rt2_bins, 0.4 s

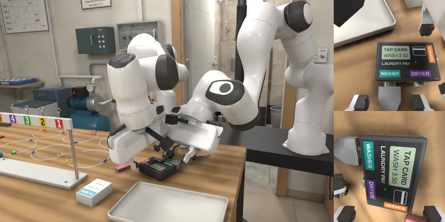R 746 -47 46, -21 4 -98, 95 -22 -22, 80. L 700 28 43, 67 -19 -71, -26 -97 1, 48. Camera 1284 328 348, -84 -47 -26, -48 88 -4

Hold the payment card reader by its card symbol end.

0 134 126 155 128 128 128 0 126 128 164 128 128 128 102
